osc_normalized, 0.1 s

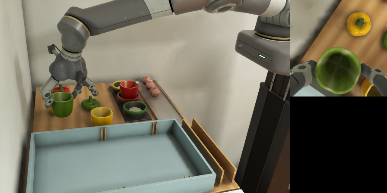R 816 -42 133, 18 -29 -94, -87 -50 -1, 72, tips 0 -50 176, 30 114 166, 0 46 178, -30 115 165. Camera 835 862 596, -29 -84 -45, -95 29 7

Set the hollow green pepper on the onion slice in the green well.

[-0.145, -0.030, 0.023, 0.000, 0.003, -0.068, 0.24, 0.000, 0.000, 0.000, 0.000, 0.000, 0.000, 0.000, 0.000, 0.000, 0.000, -0.006, 0.004]
